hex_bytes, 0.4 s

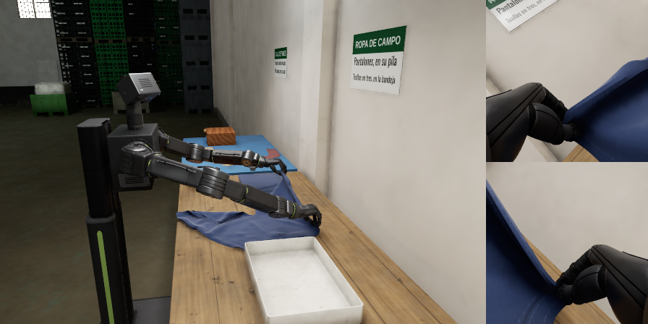R 284 618 1262, 51 84 18, 80 -54 27, 0, tips 11 33 105, 19 41 105, 4 44 106, -11 38 103, -23 40 92. L 203 548 1677, 64 76 -12, -75 65 15, 0, tips 14 -30 105, 18 -42 105, 4 -42 106, -10 -39 102, -23 -40 91. Base. Camera 1470, 0 28 96, 100 1 0

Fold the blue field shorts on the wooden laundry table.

7E67F389F85E8107EEFFF8008008008008008008008008008008008008008008008017DA81F7F3801801FFF800800800800800800800800800800800800800800800800800800
